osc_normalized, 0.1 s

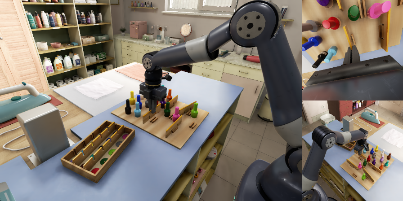R 586 7 75, -1 1 -100, -100 -4 1, 3. Base. Camera 205 499 492, 53 -68 -51, -78 -63 2

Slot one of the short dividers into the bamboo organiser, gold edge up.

[0.009, 0.084, 0.036, 0.001, -0.001, 0.071, 0.99, 0.000, 0.000, 0.000]
